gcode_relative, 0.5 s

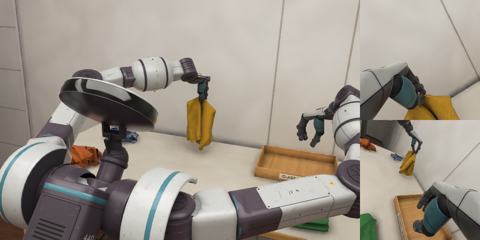R 892 -466 1024, 9 11 -99, 66 73 14, 36, tips 22 30 153, 30 86 155, 6 86 154. L 1065 60 1108, 38 1 -93, -93 -2 -38, 0, tips 21 -46 153, 32 -62 155, 6 -63 154. Base. Camera -482 -473 1487, 88 37 -30, 40 -92 3

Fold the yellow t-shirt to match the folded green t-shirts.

T1 G91 G1 X0.0 Y0.0 Z0.0 A0.0 B0.0 C0.0 S35.5
T2 G91 G1 X-10.9 Y-2.1 Z-22.8 A0.0 B1.1 C1.9 S0.0
